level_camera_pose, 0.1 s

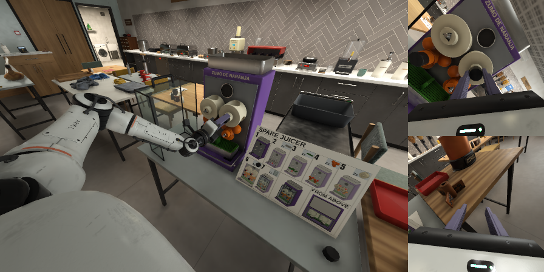R 500 553 -72, 82 53 21, -4 43 -90, 56. L 100 338 600, 61 0 79, 37 -89 -28, 38. Base. Head 40 36. Camera 623, 0 59 81, 100 0 0
R625638232582553521496543410056 L525584400561500579537411472038 B500500500 E500500

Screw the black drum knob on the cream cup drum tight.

L525584400561500579536411473052
